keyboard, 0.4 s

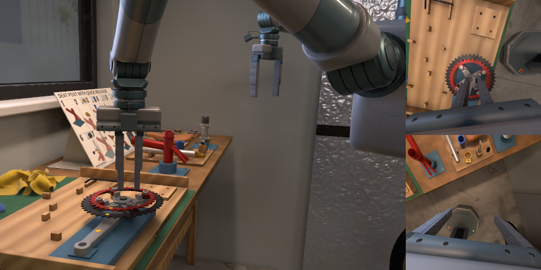R 225 70 1250, 0 100 0, 68 0 73, 128. L -150 247 724, -1 100 0, 98 1 17, 22. Camera 1158, 1 18 98, 100 -4 0

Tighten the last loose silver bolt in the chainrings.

L> a21 s14 q50
